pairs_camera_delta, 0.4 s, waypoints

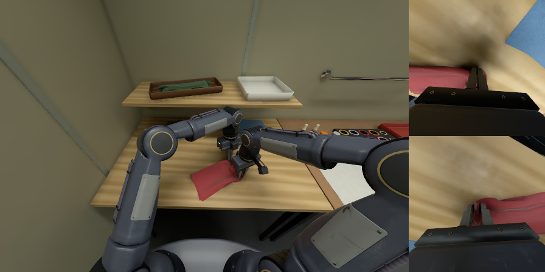R 165 169 611, -1 75 66, -90 28 -33, 19. L 122 105 673, 6 84 54, 90 -28 33, 2. Base. Head 0 42. Camera 549, 0 -74 -67

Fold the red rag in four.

R: position x=+0 y=+2 z=+2 rotation rx=+0.1 ry=-0.1 rz=+0.0 grip=-6 | L: position x=+0 y=+0 z=+0 grip=+2 | base forward=+0 left=+0 turn_left=+0.0 | head pan=+0.0 tilt=+0.1
